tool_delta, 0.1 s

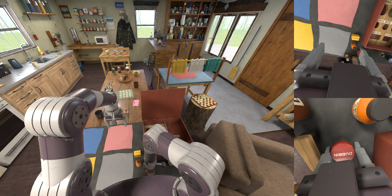R 21 865 222, 1 100 0, -12 0 99, 59. L -193 542 385, 0 100 0, 99 0 13, 94. Base. Camera 898, 0 63 77, 100 0 0

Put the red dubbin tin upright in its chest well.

R499500500500500500495 L500500500 B500500500
